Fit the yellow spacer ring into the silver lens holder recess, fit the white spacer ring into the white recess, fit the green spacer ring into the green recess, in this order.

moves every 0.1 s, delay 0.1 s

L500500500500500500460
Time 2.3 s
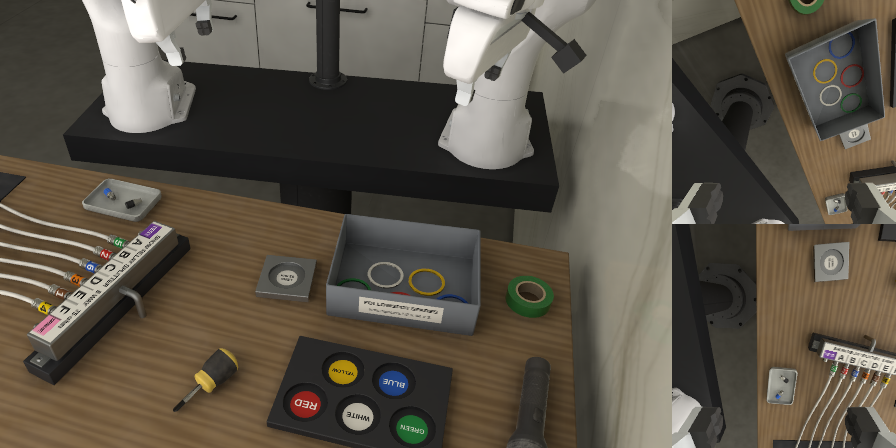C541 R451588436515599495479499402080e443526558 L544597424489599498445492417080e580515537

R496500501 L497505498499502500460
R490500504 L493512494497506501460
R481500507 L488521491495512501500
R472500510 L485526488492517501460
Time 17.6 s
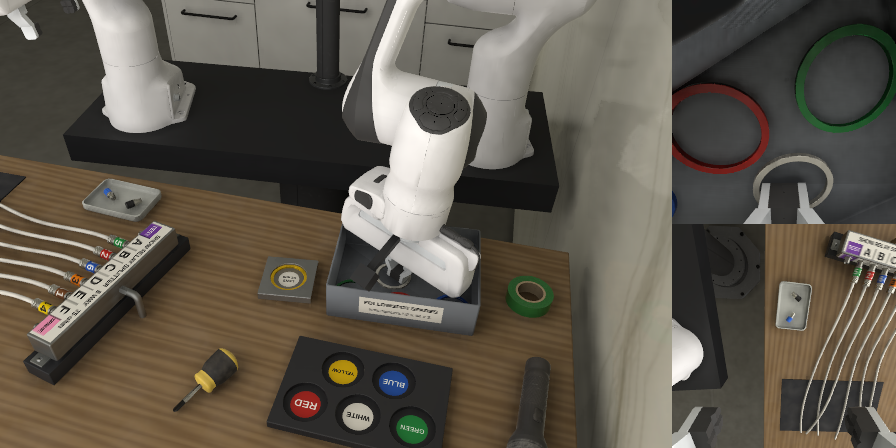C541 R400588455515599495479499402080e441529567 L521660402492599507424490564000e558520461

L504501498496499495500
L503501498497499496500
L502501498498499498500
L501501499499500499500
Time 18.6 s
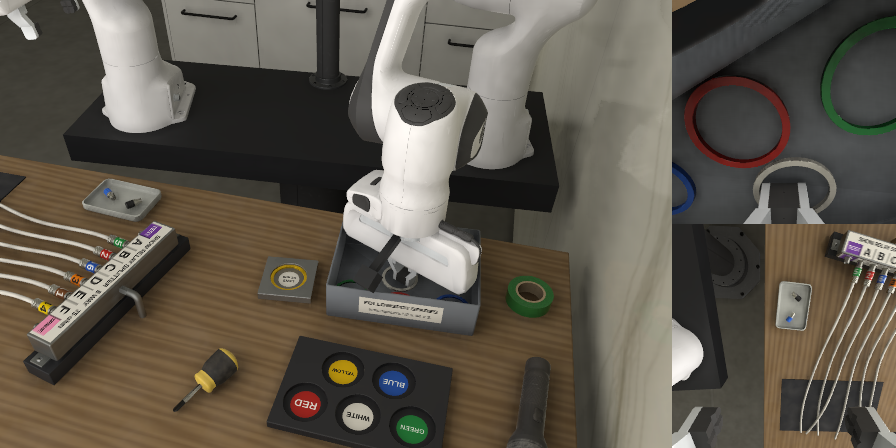C541 R400588455515599495479499402080e441529567 L523661401500600500423500563000e555520462

hold
hold
hold
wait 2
L500491500
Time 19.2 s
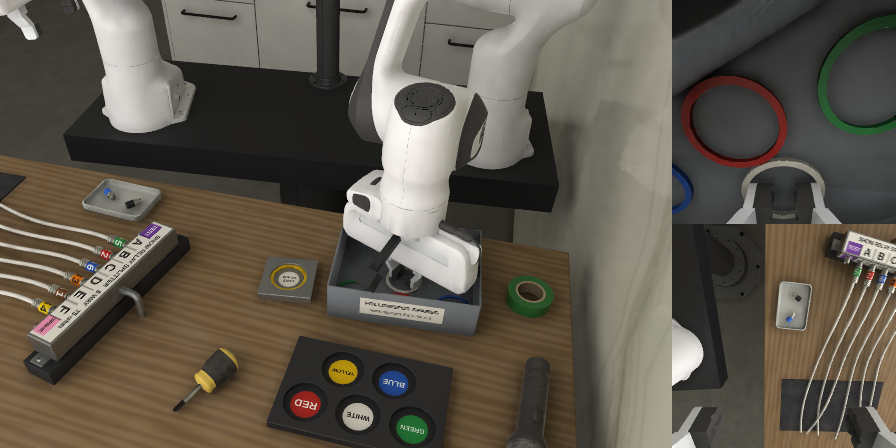C541 R400588455515599495479499402080e441529567 L523661401500600500423500563013e555520462

L500481499499500500500
L498471492497500501500
L495468484496500502500
L490469471494500503500
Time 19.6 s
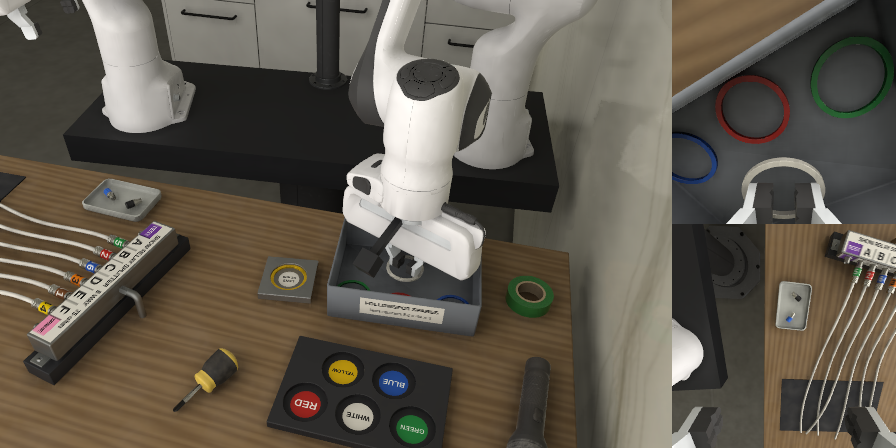C541 R400588455515599495479499402080e441529567 L522651398499600497423501563013e557516467

L486475461492500504500
L484483454490500504500
L484489452489500504500
L483495451490500505500
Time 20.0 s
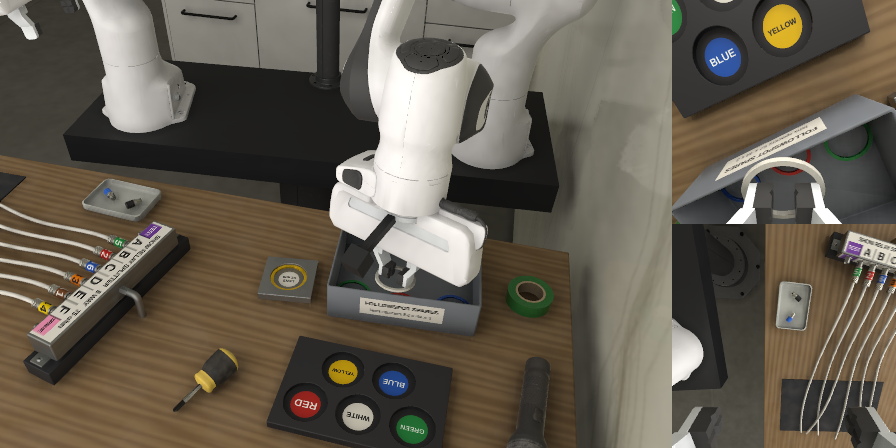C541 R400588455515599495479499402080e441529567 L516641381493599484422505563013e558516468

L483499450489500505500e487517476
L484502450489500505500
L483505452490500504500
L487508458492500503500
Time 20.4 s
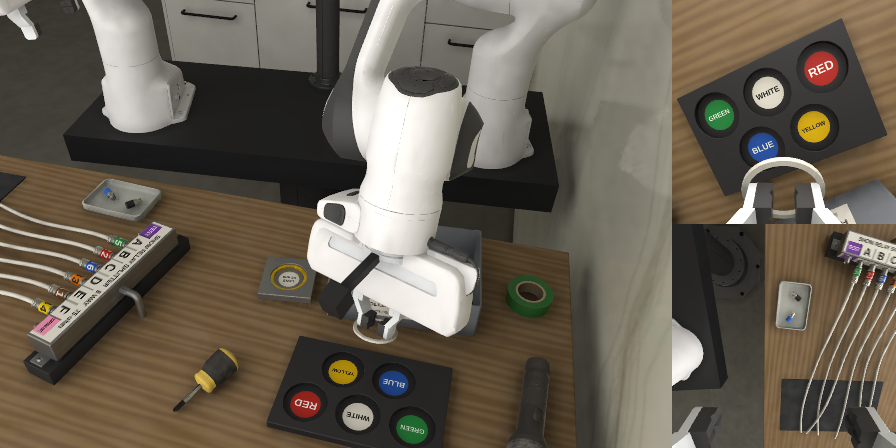C541 R400588455515599495479499402080e441529567 L509641359486594470422509562013e553524457

L489510468493500503500
L492510478495500503500
L495510486497500502500
L497507493
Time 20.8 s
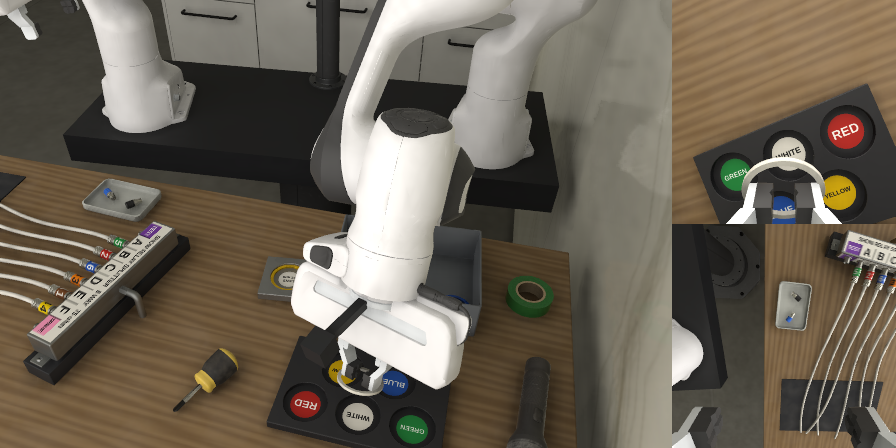C541 R400588455515599495479499402080e441529567 L504645346483591463422510561013e550533448

L499505497498500500500
hold
hold
hold
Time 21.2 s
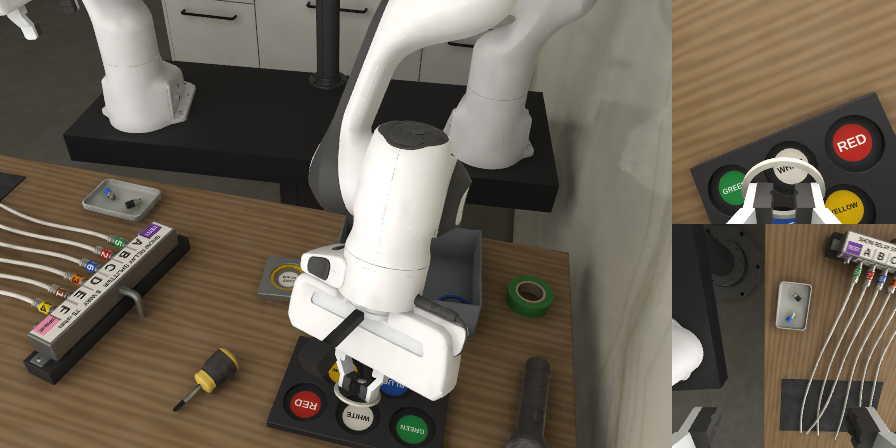C541 R400588455515599495479499402080e441529567 L504647344483591461422512561013e549535446

hold
L500506500504500499500
L500511500508500497500
L501515500511500495500
L500515501513500494500
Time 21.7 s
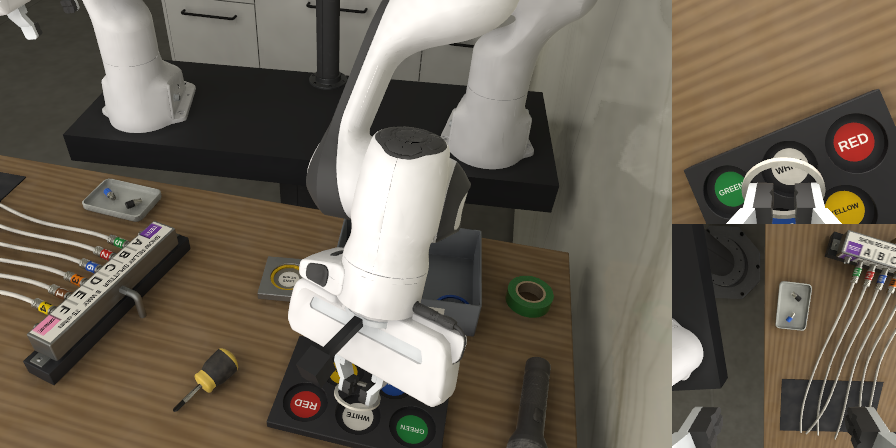C541 R400588455515599495479499402080e441529567 L504649344485593467422510562013e549536444

L500513501512500495500
L500512501510500496500
L501509500506500498500
L500508500503500499500
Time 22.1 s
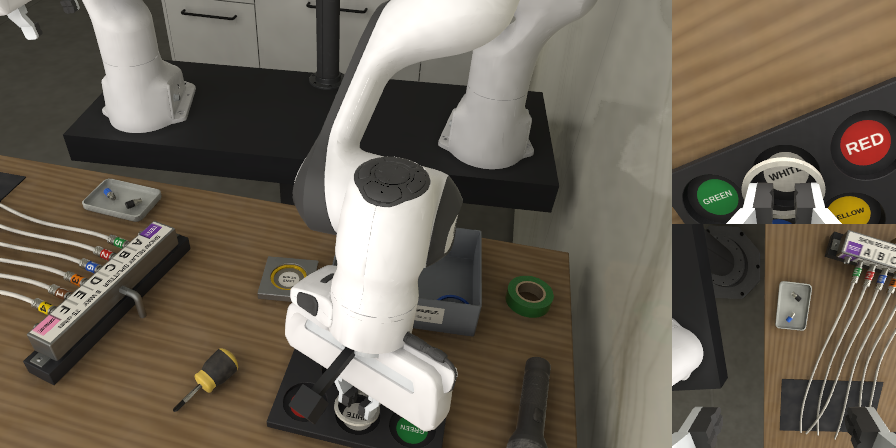C541 R400588455515599495479499402080e441529567 L504655345492598484423504563013e547541441

L501506500
L500505501
L501503503
L501501503
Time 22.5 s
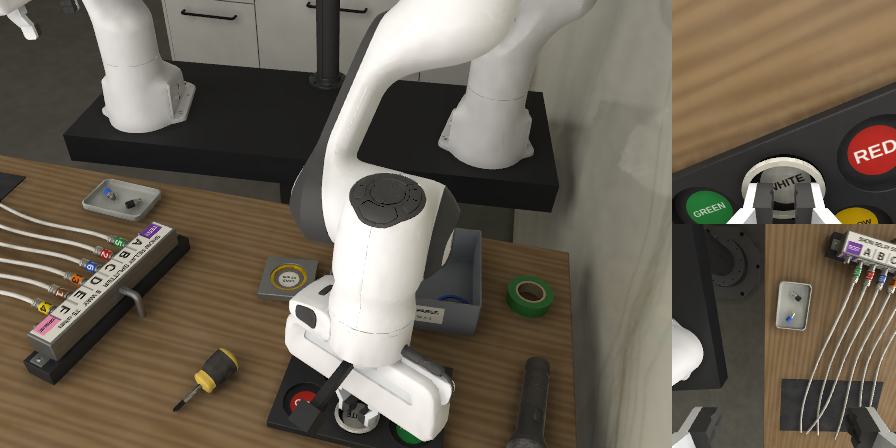C541 R400588455515599495479499402080e441529567 L504658345493599486423503563013e547543440

L501501502501500499500
L501502502502500499500
L501503502504500498500
L501503501506500497500
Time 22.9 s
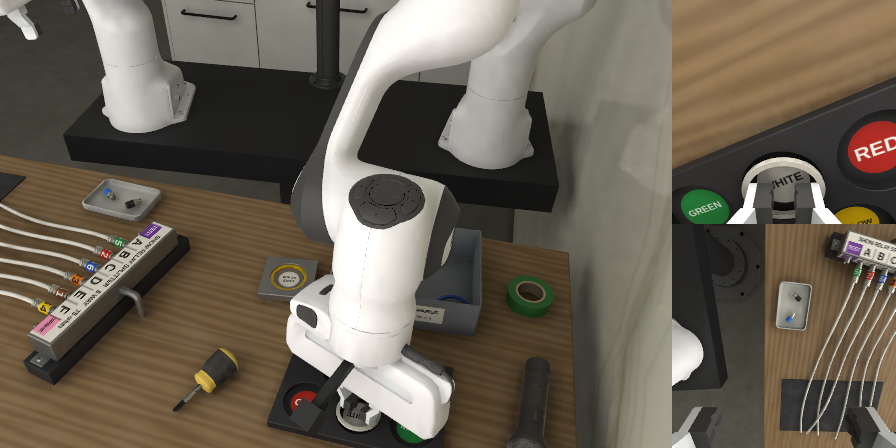C541 R400588455515599495479499402080e441529567 L505659346494599488423503563013e547543440

L500502500507500497500
L500502500508500497500
L500502500506500497500
L500502500
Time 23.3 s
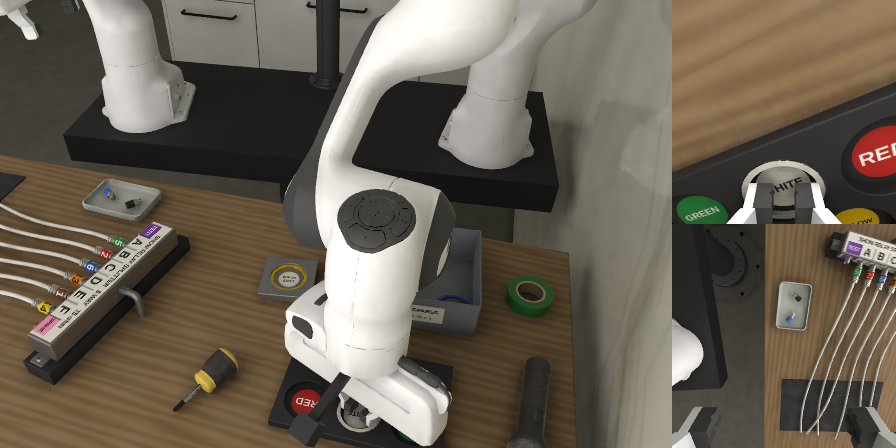C541 R400588455515599495479499402080e441529567 L505660346499600498423500563013e546546438

L499501500
L499500499
hold
hold
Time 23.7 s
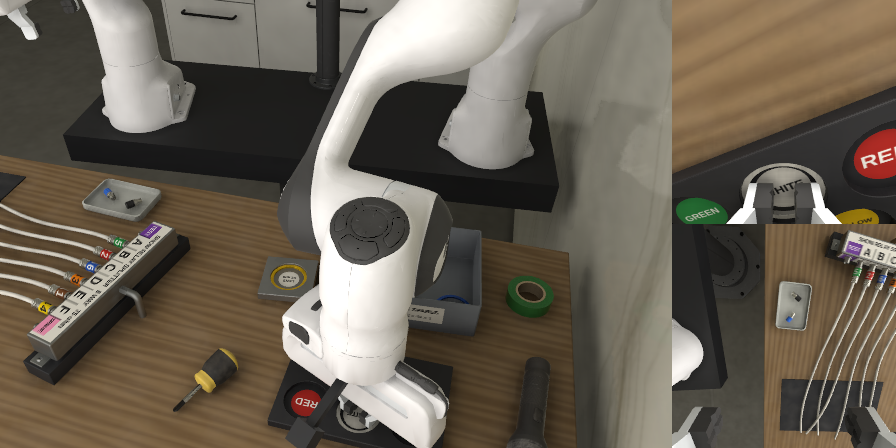C541 R400588455515599495479499402080e441529567 L505660346500600500423500563013e546547438

hold
L500500500500500500493
L500500500500500500493
L500500500500500500493
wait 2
L501500500500500500495
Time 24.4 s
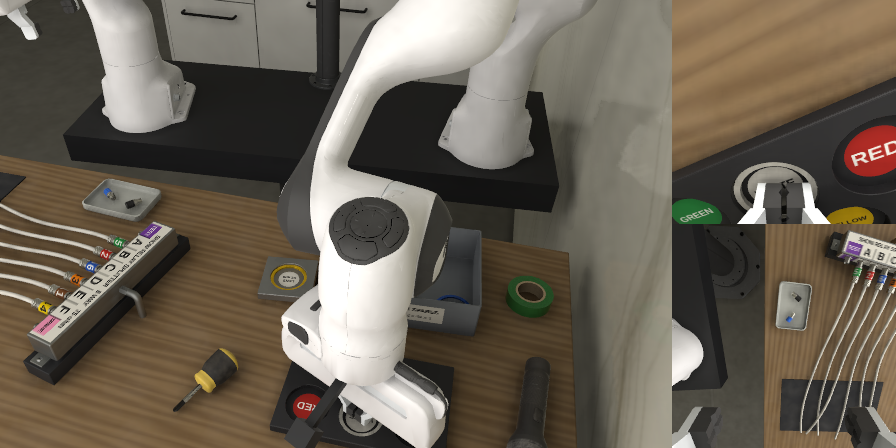C541 R400588455515599495479499402080e441529567 L505660346500600500423500563003e546547438

hold
hold
hold
hold
L500492501
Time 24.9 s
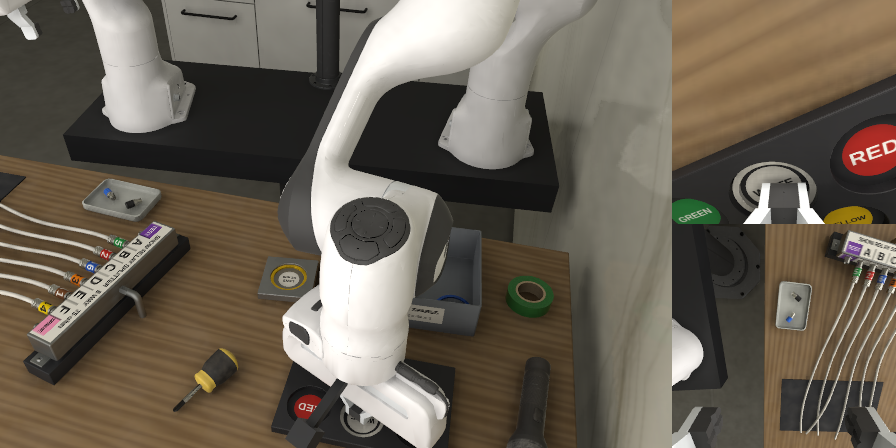C541 R400588455515599495479499402080e441529567 L505660346500600500423500563000e546547438

L500483502
L502474508499498502500
L506471517497496503500
L511472528496495503500
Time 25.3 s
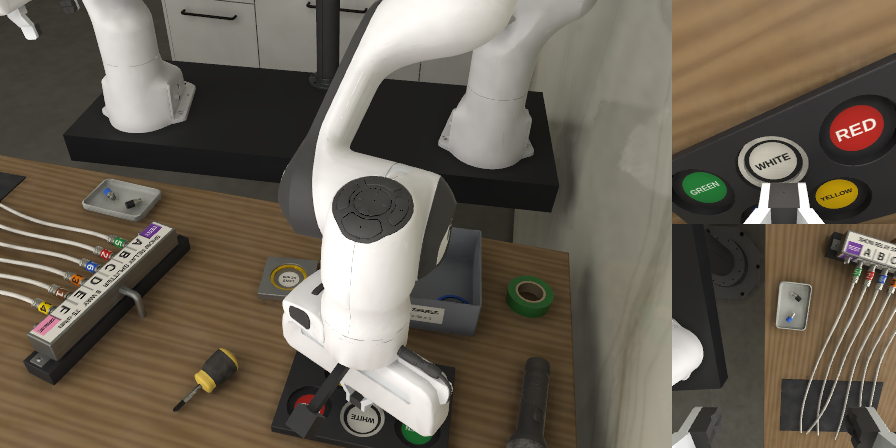C541 R400588455515599496479499402080e441529567 L505654348499600500422499563000e547542441

L512476537496495504500
L514482541495495504500
L515485542495494505500
L514488543495493505500
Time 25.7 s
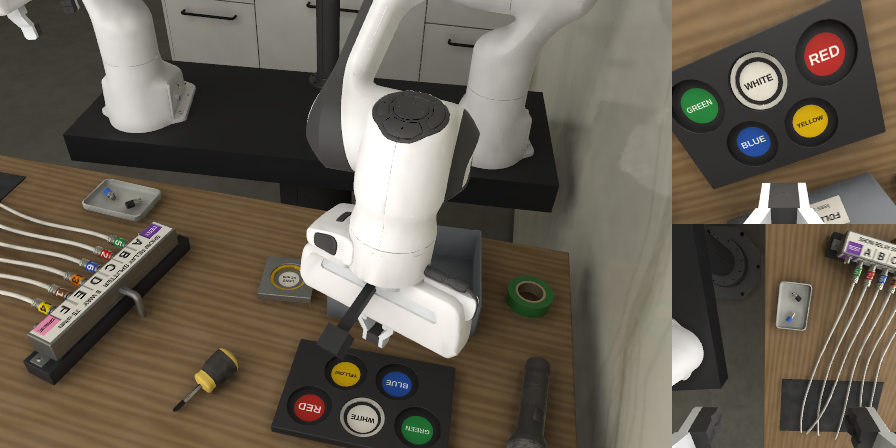C541 R400588455515599496479499402080e441529567 L511643363493599491417499556000e553526454

L515489543495493505500
L515490544495494506500
L516491544495494506500
L515493544496494505500
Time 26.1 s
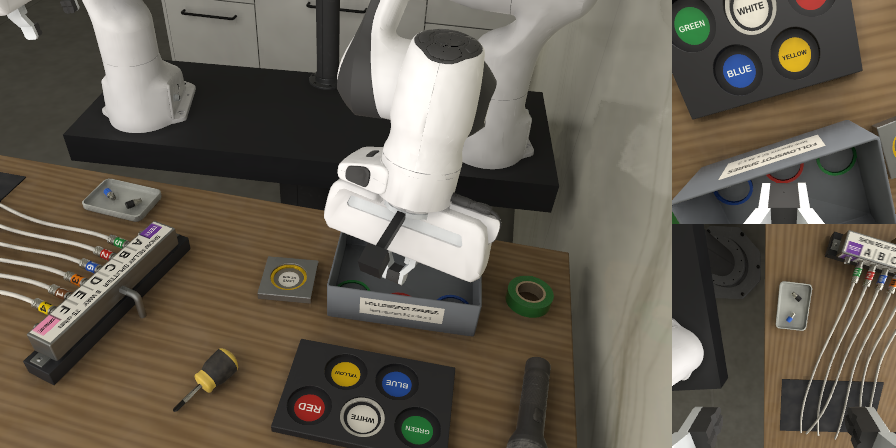C541 R400588455515599496479499402080e441529567 L517637382486597481412496547000e560515470

L514494543497494505500
L513496537498496504500
L511497530498497503500
L507498522499498502500
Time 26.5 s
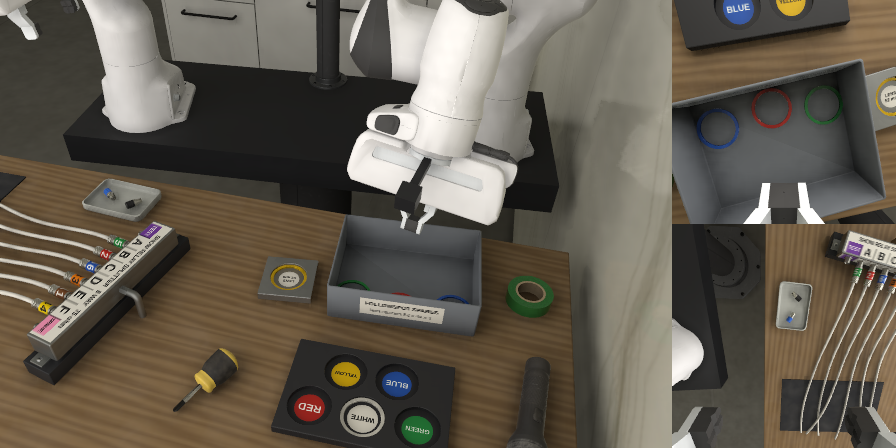C541 R400588455515599496479499402080e441529567 L524634400480594474409491540000e564509486

L505499516500499501500
L503501509500499500500
L502501504
hold
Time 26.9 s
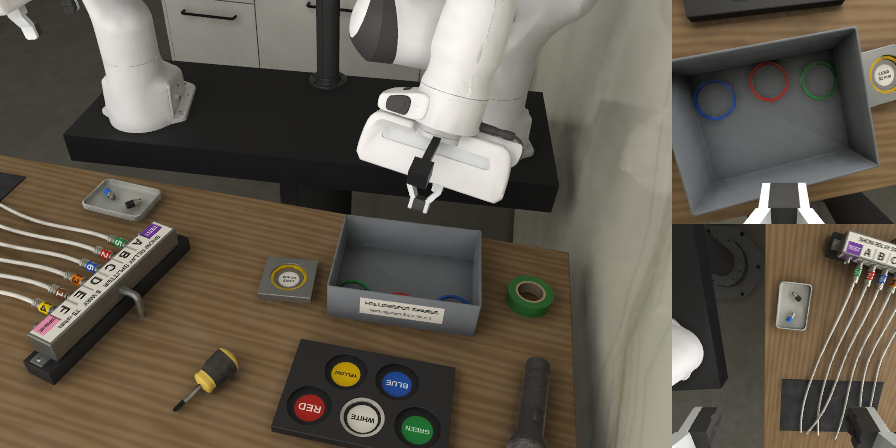C541 R400588455515599496479499402080e441529567 L526633408478593471408490538000e566508493

hold
L500501500
hold
hold
L493507495503500500500
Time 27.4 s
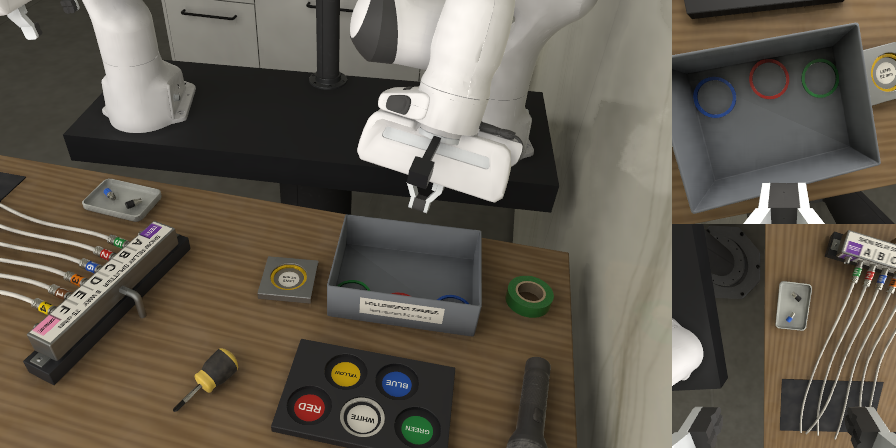C541 R400588455515599495479499402080e441529567 L526634408478593472408490538000e566508493

L484514490505500500500
L477521484509501501500
L472525482512502501500
L469530479514502501500
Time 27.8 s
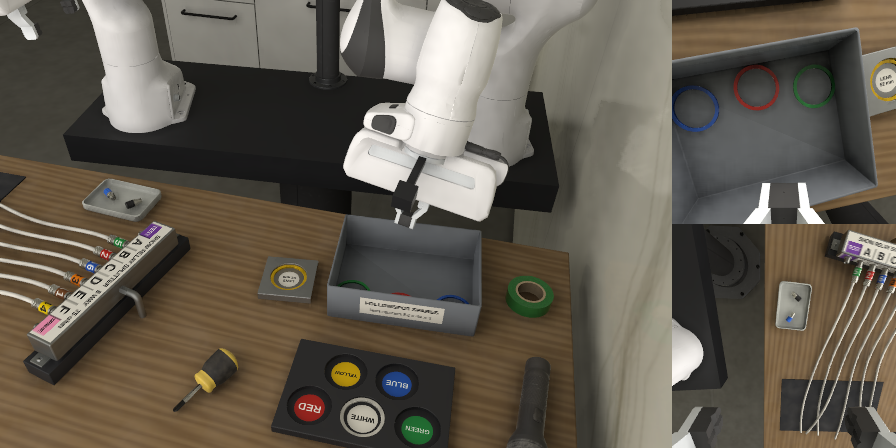C541 R400588455515599495479499402080e441529567 L520639404478595480408487538000e561510483

L470532480514501501500
L475528484512501501500
L482524489508501502500
L491518494
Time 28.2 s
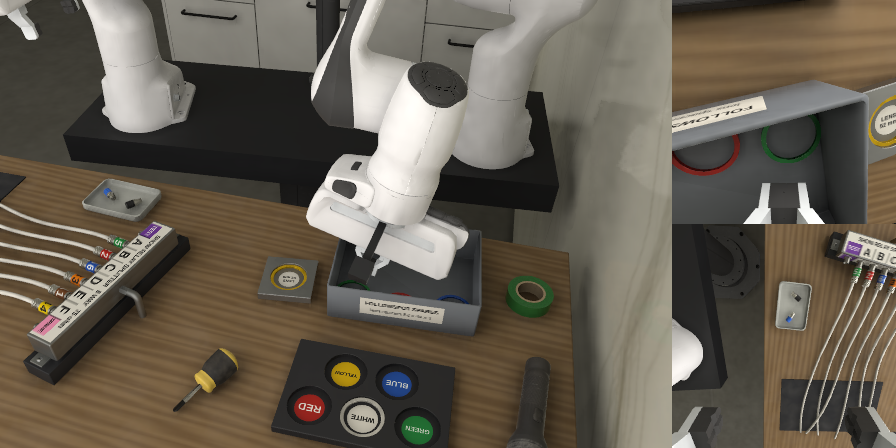C541 R400588455515599495479499402080e441529567 L508653396477597501409479536000e554519464

L497514498501500501500e493508491
L499508500
L499504500500501500500
L503502502500503498500
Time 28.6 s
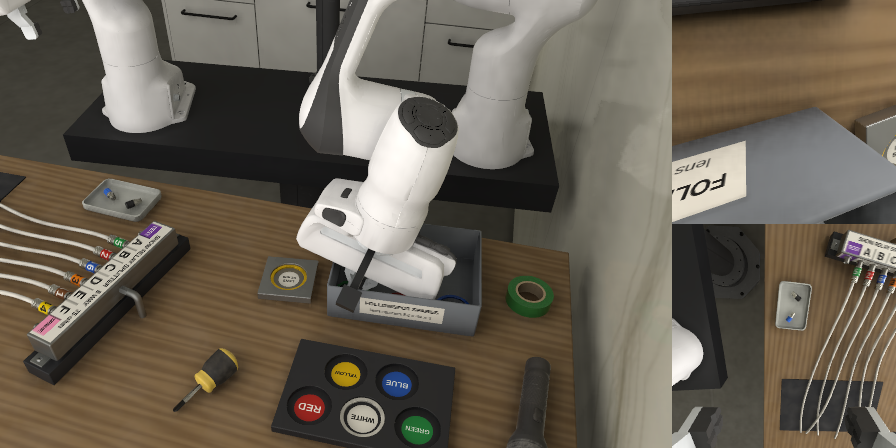C541 R400588455515599495479499402080e441529567 L505659395476597504410476535000e550523459

L505501505501507496500
L508500508501510496500
L512500509501511496500
L513500509501512497500
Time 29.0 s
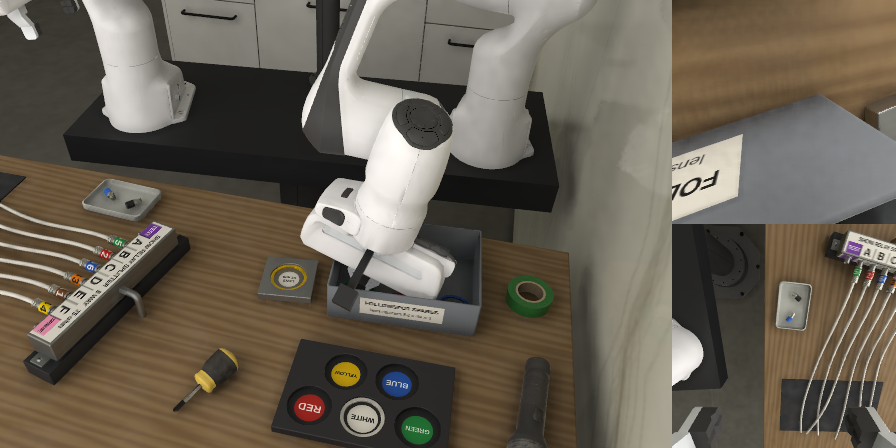C541 R400588455515599495479499402080e441529567 L508660397481598507412480544000e550523459

L513500509501511497500
L514501508501508497500
L513501506500507498500
L513500504499505498500
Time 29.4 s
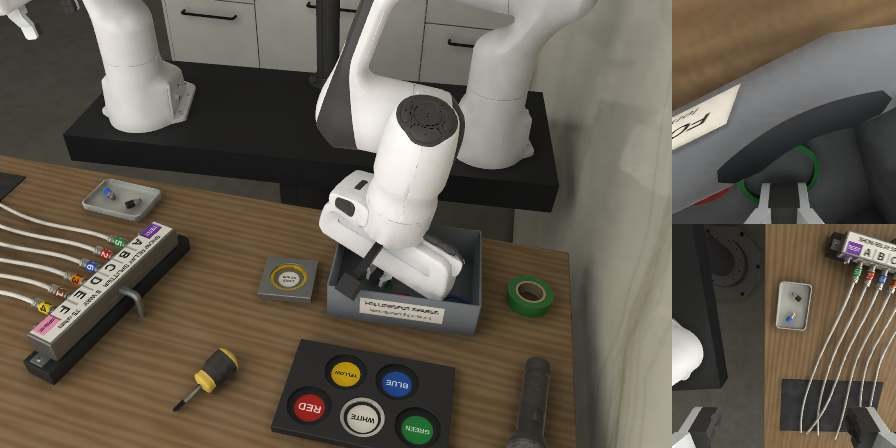C541 R400588455515599495479499402080e441529567 L514660401487599511420483557000e552521461

L513500503498503498500
L512500501498502498500
L512501499498501498500
L509501498497501497500
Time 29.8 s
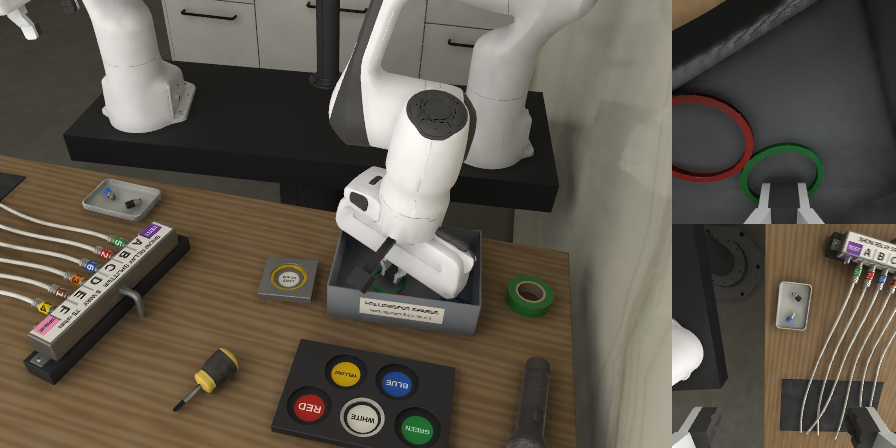C541 R400588455515599495479499402080e441529567 L519660402490599509423487562000e553520463

L506501499496501496500
L504500498495500496500
L504501497496499496500
L503501498497499496500
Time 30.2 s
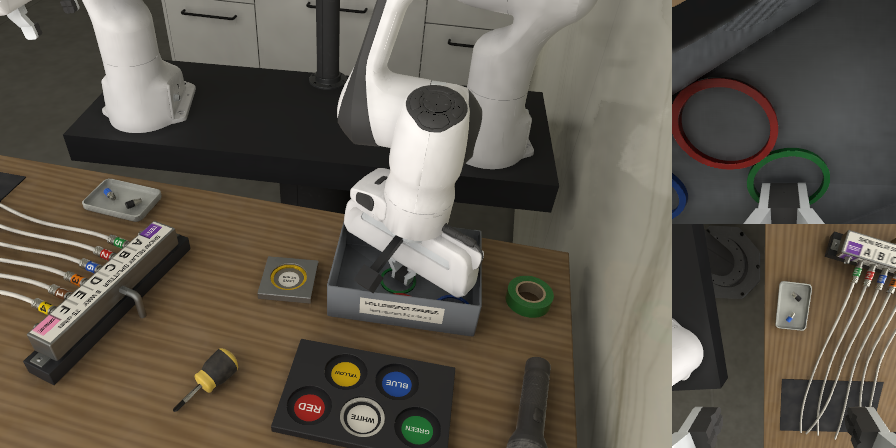C541 R400588455515599495479499402080e441529567 L523660401496600504423494564000e552520464

L502501499498500497500
hold
hold
hold
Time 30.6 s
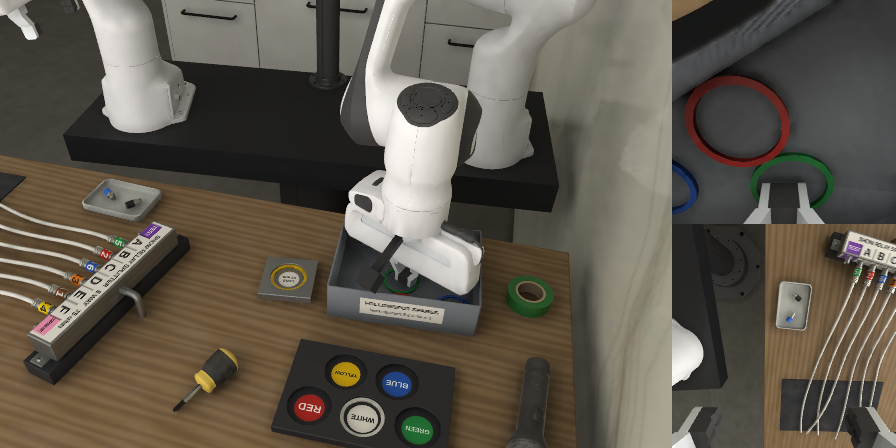C541 R400588455515599495479499402080e441529567 L524661400500600501423500563000e551520464

hold
L500500499499500500516
hold
hold
hold
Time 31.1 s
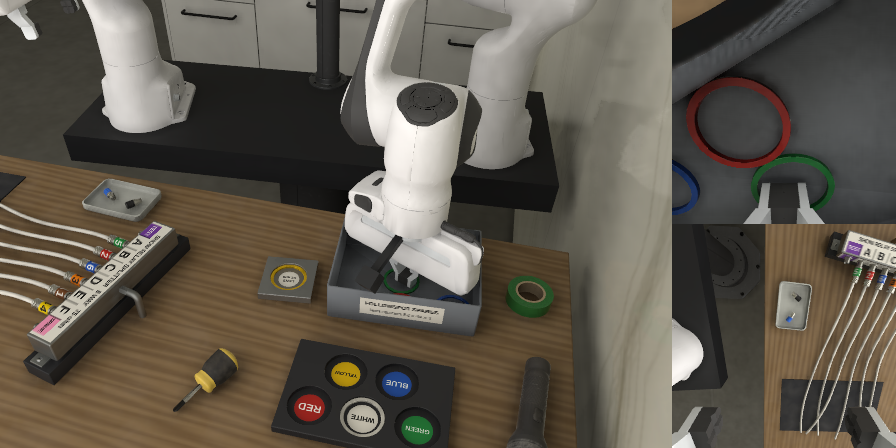C541 R400588455515599495479499402080e441529567 L523661400500600500423500563008e551520464

hold
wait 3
L500491500
L500481499
L499471492498500501500
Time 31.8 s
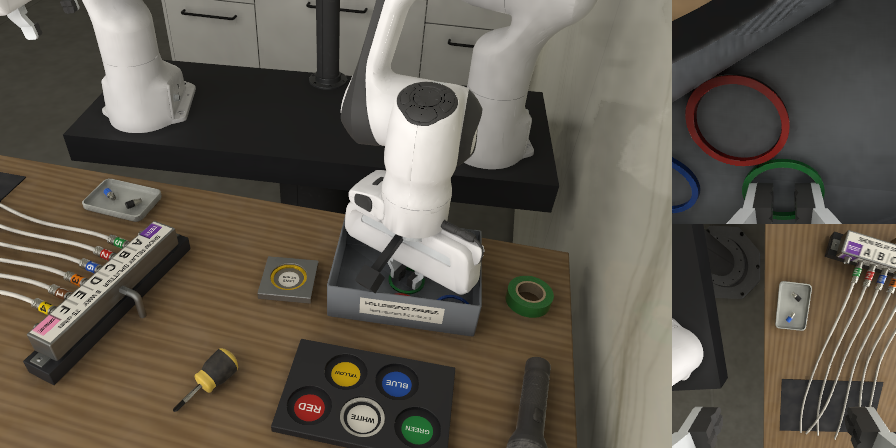C541 R400588455515599496479499402080e441529567 L524659400500600500423500563013e551519465

L499468483496500501500
L498469470493500502500
L497475458491500503500
L498483451490499503500
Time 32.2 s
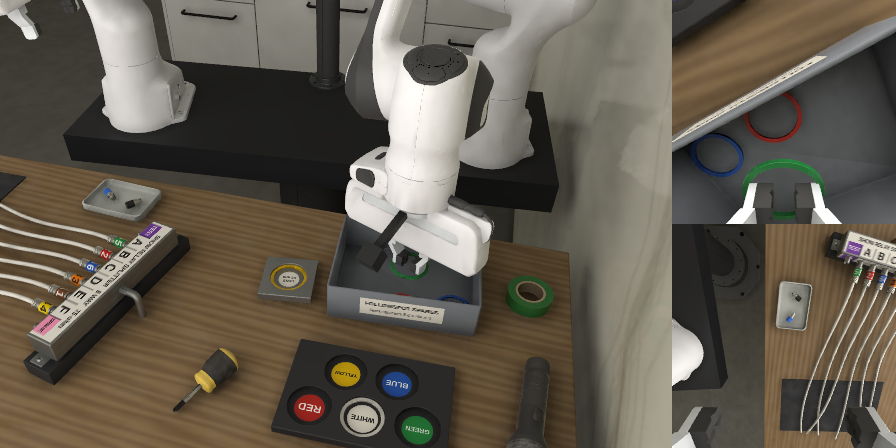C541 R400588455515599495479499402080e441529567 L523646393498600493423503564013e556515471

L497489449490500504500
L496495448489500504500
L497499447489500504500
L497502447489500503500
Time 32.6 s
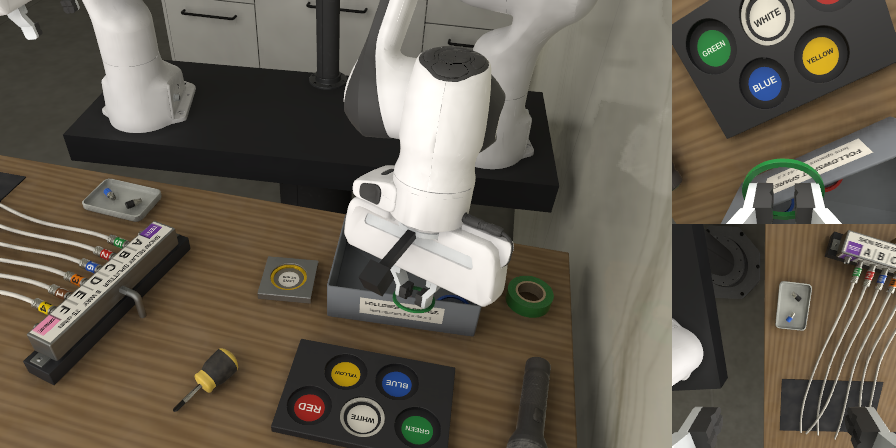C541 R400588455515599495479499402080e441529567 L521640370492597478422508562013e554519464

L497505448489500503500
L497509456491500503500
L498510465493500503500
L498510476495500502500
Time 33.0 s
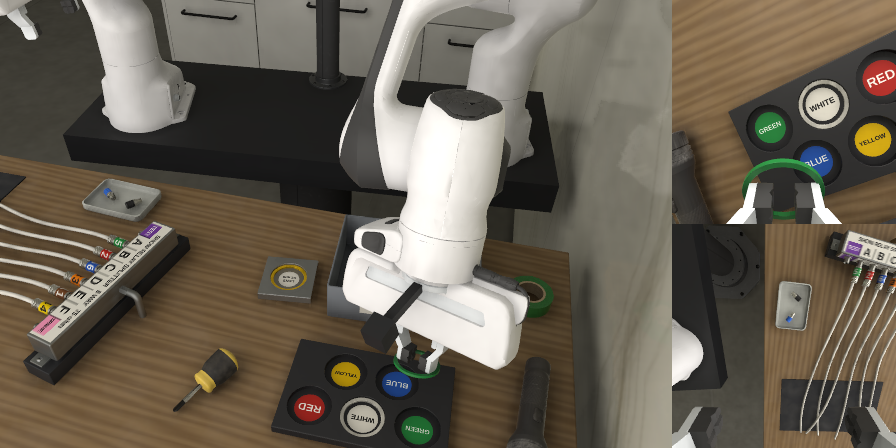C541 R400588455515599495479499402080e441529567 L520642348488593465422513561013e552528452

L499509485497500501500
L500508493
L500505497
L499503500499500501500
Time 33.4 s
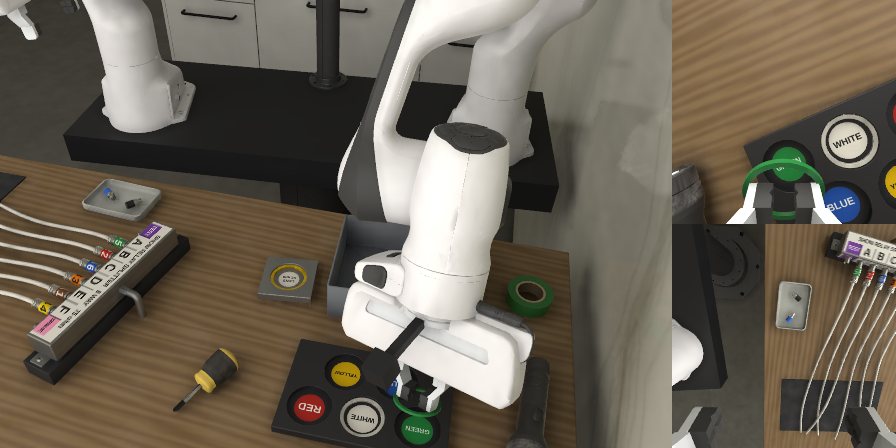C541 R400588455515599495479499402080e441529567 L520646340487591461422515560013e552534446

hold
hold
L500500500
hold
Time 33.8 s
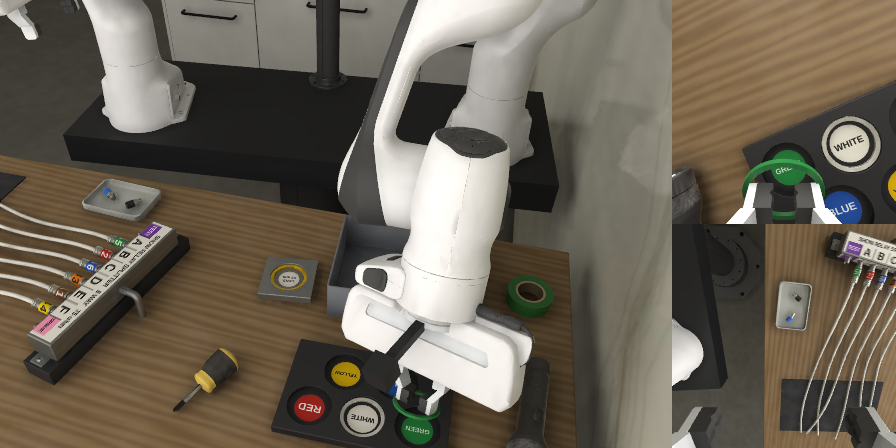C541 R400588455515599495479499402080e441529567 L520646340486591460422515560013e552534445

hold
hold
L501506500504500498500
L502511500508500497500
L501515499511500496500
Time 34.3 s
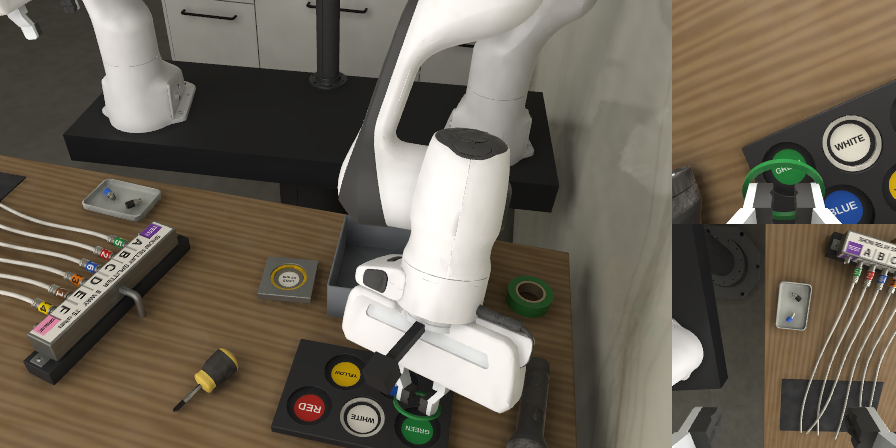C541 R400588455515599495479499402080e441529567 L520647340487592462422514561013e551535445

L502514499512499495500
L502514500512499496500
L501511500509500497500
L501509499506500498500
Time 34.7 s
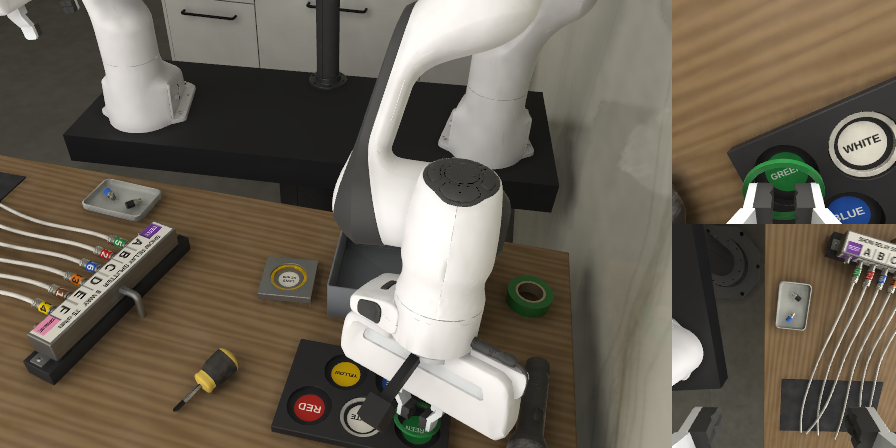C541 R400588455515599495479499402080e441529567 L520654340493598479422508562013e549539442

L500508500503500499500
L501506501
L501504501
L500503503
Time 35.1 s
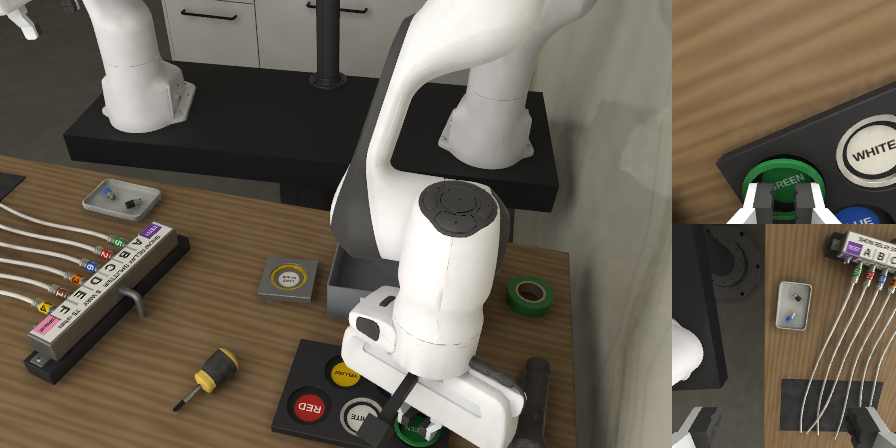C541 R400588455515599495479499402080e441529567 L521658340495599485422506563013e549542440

L501502503
L501501503501500500500
L501501502502500499500
L501503501504500498500
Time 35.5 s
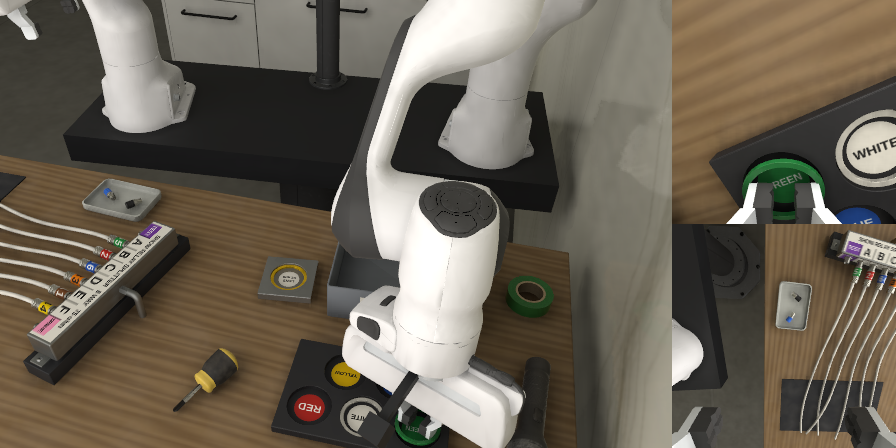C541 R400588455515599495479499402080e441529567 L521659341495599485422506563013e549542440

L500504501506500498500
L500503500508500498500e495507497
L500502500509500497500
L499503500506500498500
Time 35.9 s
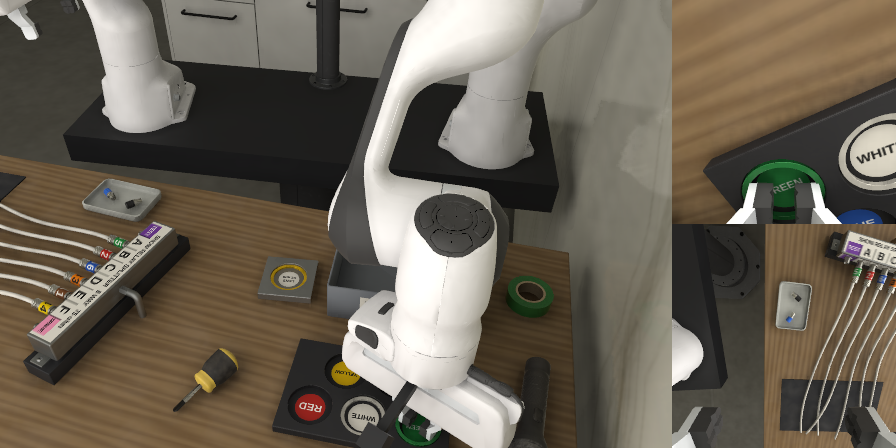C541 R400588455515599495479499402080e441529567 L522660342498600494422502563013e548544439

L500502500502500499500
hold
L500500500
hold
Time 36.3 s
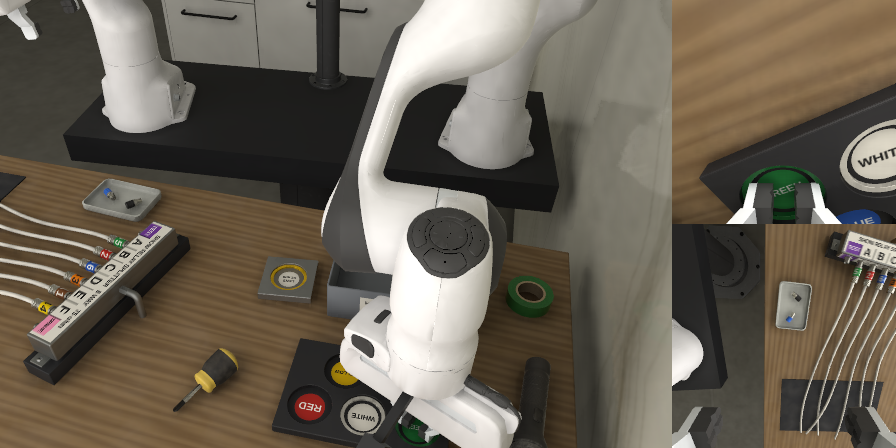C541 R400588455515599495479499402080e441529567 L521660342500600499422501563013e547545438

hold
L500500499500500500493
L500500499500500500493
L500500500500500500493
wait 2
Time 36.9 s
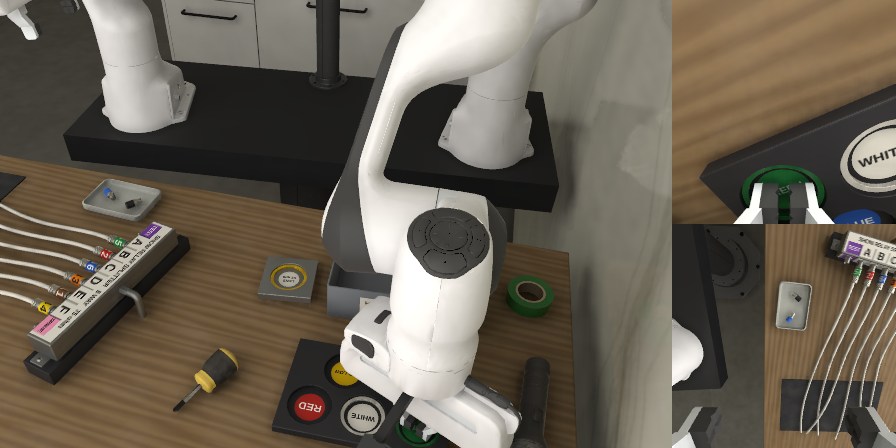C541 R400588455515599495479499402080e441529567 L521660342500600499422501563003e547545438

L500499500500500500495
hold
hold
hold
